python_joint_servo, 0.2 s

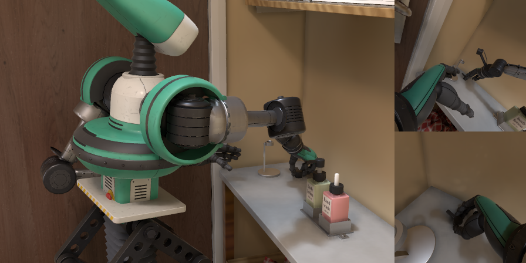R joints 90 0 -115 55 58 -41 100, 648 90 19, 7 34 -94, 98 -22 0, 19, tips 15 26 124, 24 60 125, 6 61 125, -10 41 65, -21 39 59. L joints -38 6 -6 139 5 -14 68, 394 127 106, 66 -69 -30, -75 -65 -14, 96, tips 15 12 123, 21 -106 124, 4 -106 125, -13 -107 122, -28 -104 102. Torso joints 268. Base. Camera -474 -1121 652, 49 83 -28, 86 -51 -3
right.servo_j([1.570, -0.001, -2.011, 0.958, 1.012, -0.719, 1.743])
right.gripper.move(0.019)
right.move_thumb(0.015, 0.026, 0.124)
right.move_index(0.024, 0.060, 0.125)
right.move_middle(0.006, 0.061, 0.125)
right.move_ring(-0.010, 0.041, 0.065)
right.move_little(-0.021, 0.039, 0.059)
left.servo_j([-0.656, 0.098, -0.108, 2.423, 0.079, -0.247, 1.189])
left.gripper.move(0.096)
left.move_thumb(0.015, 0.012, 0.123)
left.move_index(0.021, -0.106, 0.124)
left.move_middle(0.004, -0.106, 0.125)
left.move_ring(-0.013, -0.107, 0.122)
left.move_little(-0.028, -0.104, 0.102)
torso.move(0.268)
base.move(0.000, 0.000, 0.000)

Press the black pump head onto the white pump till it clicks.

right.gripper.move(0.004)
right.move_thumb(0.017, 0.042, 0.120)
right.move_index(0.023, 0.053, 0.124)
right.move_middle(0.006, 0.055, 0.123)
right.move_ring(-0.010, 0.041, 0.063)
right.move_little(-0.020, 0.039, 0.056)
